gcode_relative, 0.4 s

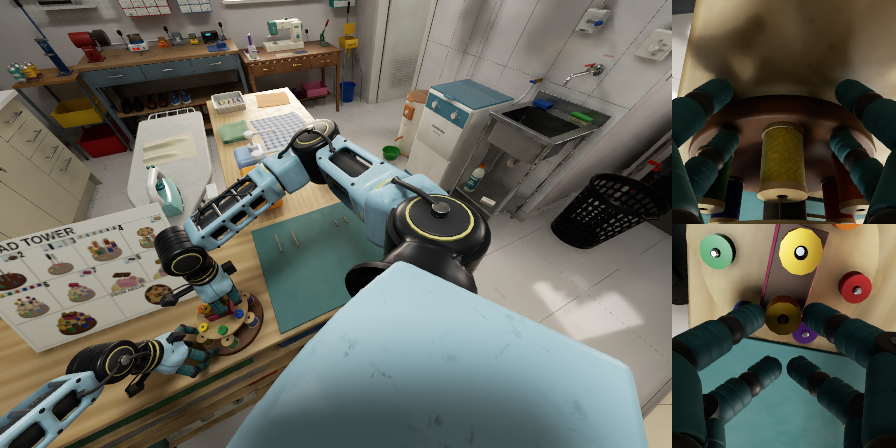R 430 -115 132, 0 -1 -100, 93 -37 0, 21, tips 19 -18 130, 19 19 131, -19 9 128, -19 -9 128. L 457 6 26, -4 -35 -94, 99 -10 0, 60, tips 19 38 131, 19 -38 131, -19 -38 131, -19 39 131. Base. Head -60 50. Camera 91 -66 684, 32 -55 -77, -86 -51 0

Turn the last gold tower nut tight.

T1 G91 G1 X0.3 Y-0.7 Z-0.2 A0.1 B0.1 C1.0 S2.0
T1 M100 (thumb) 0.0 9.4 -2.8
T1 M100 (index) 0.0 -15.8 -6.2
T1 M100 (middle) 0.0 -11.4 -3.9
T1 M100 (ring) 0.0 11.5 -3.9
T2 G91 G1 X0.0 Y0.0 Z0.0 A0.0 B0.0 C0.0 S60.0
T2 M100 (ring) 0.0 -1.4 -0.7
